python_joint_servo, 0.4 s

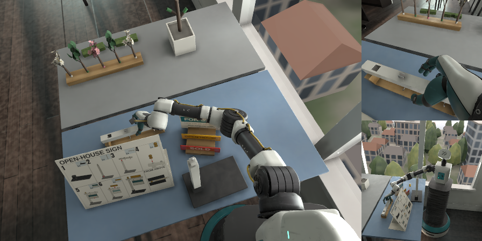R joints 17 58 74 -144 52 -102, 542 -563 843, 51 20 -84, 29 -96 -6, 54, tips 15 12 125, 23 81 125, 6 81 125, -10 40 66, -22 39 59. Torso joints 302. Base. Camera 232 -35 1891, 7 -46 -88, -100 2 -9
arm.servo_j([0.289, 1.011, 1.288, -2.511, 0.907, -1.780])
arm.gripper.move(0.054)
arm.move_thumb(0.015, 0.012, 0.125)
arm.move_index(0.023, 0.081, 0.125)
arm.move_middle(0.006, 0.081, 0.125)
arm.move_ring(-0.010, 0.040, 0.066)
arm.move_little(-0.022, 0.039, 0.059)
torso.move(0.302)
base.move(0.000, 0.000, 0.000)

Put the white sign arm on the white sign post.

arm.servo_j([0.304, 0.980, 1.259, -2.535, 0.895, -1.795])
arm.gripper.move(0.046)
arm.move_thumb(0.015, 0.013, 0.124)
arm.move_index(0.023, 0.080, 0.125)
arm.move_little(-0.021, 0.039, 0.059)
base.move(0.000, 0.000, 0.001)
